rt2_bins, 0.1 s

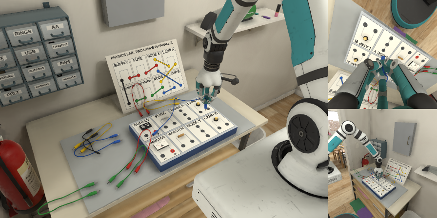R 546 -159 210, 0 1 -100, 37 93 1, 1, tips 0 -8 146, 8 -3 147, 5 8 147, -4 8 147, -7 -3 147. Base. Camera -42 413 811, 66 -41 -63, -52 -85 1

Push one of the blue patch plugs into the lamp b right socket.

0 122 113 121 128 128 128 255 128 128 128 128 128 128 128 128 128 128 128 128 128 128 128 128 128 128
